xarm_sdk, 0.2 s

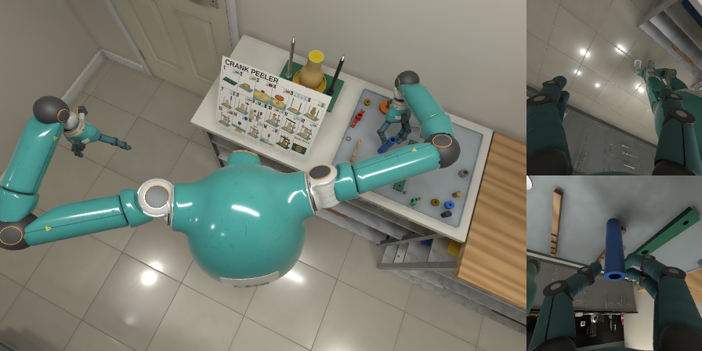R 240 -582 110, -50 -3 -86, 6 -100 0, 35, tips 0 -26 145, 12 26 147, -12 25 147. L 232 430 278, 0 0 -100, 0 -100 0, 126, tips 0 75 145, 12 -74 147, -12 -74 147. Base. Camera -175 -42 1131, 30 -3 -95, -10 -100 0
right.set_servo_cartesian([240.5, -581.6, 110.2, -179.7, 30.3, 3.7])
right.set_gripper_position(234)
right.move_thumb(0.0, -26.4, 145.4)
right.move_index(11.5, 25.6, 146.7)
right.move_middle(-11.5, 25.4, 146.6)
left.set_servo_cartesian([231.7, 430.2, 277.6, 180.0, 0.1, 0.0])
left.set_gripper_position(850)
left.move_thumb(0.0, 75.1, 145.4)
left.move_index(11.5, -74.0, 146.6)
left.move_middle(-11.5, -74.0, 146.6)
base.move(0.0, 0.0, 0.0)

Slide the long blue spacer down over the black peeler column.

right.set_servo_cartesian([240.5, -581.6, 110.3, -179.7, 30.3, 3.7])
right.set_gripper_position(176)
right.move_thumb(0.0, -21.4, 145.4)
right.move_index(11.5, 20.6, 146.7)
right.move_middle(-11.5, 20.4, 146.6)
base.move(0.0, 0.1, 0.0)
